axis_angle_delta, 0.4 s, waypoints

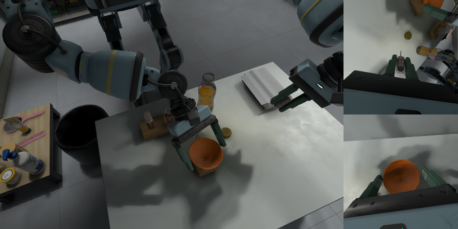R 699 26 92, 68 17 -71, 24 -97 0, 104. L 660 270 138, -23 -45 -86, -73 -51 46, 23. Base. Camera 862 -95 565, -56 14 -82, 35 93 -8

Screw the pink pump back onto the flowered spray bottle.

right position: -2.2 -0.6 2.2; rotation: 0.16 -0.99 0.01 0.5
left position: -1.6 -3.3 0.7; rotation: 0.61 -0.31 0.73 5.0; gripper: 1.3
base: 0.0 0.0 0.0
